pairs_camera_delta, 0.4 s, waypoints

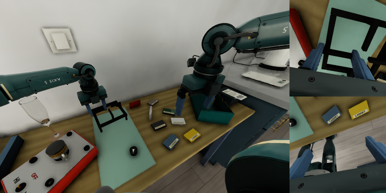R 169 39 354, 0 82 57, 94 -19 27, 110. L -234 72 513, 0 82 57, 82 -33 47, 56. Base. Camera 493, 0 -82 -57

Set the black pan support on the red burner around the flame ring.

R: position x=+0 y=+0 z=+0 | L: position x=-88 y=+47 z=-136 rotation rx=+0.1 ry=-12.5 rz=-9.0 grip=-10 | base forward=+0 left=+0 turn_left=+0.0
